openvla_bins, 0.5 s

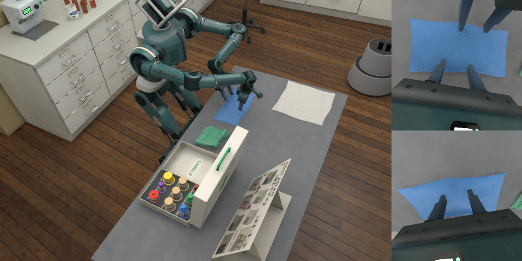R 260 -144 1852, -7 61 79, -41 71 -58, 50. L 191 -199 1905, 42 78 47, -59 63 -51, 50. Base. Camera 1343, -8 -67 -74

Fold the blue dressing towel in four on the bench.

137 125 138 131 138 146 115 125 139 125 127 115 113 116 128 128 128
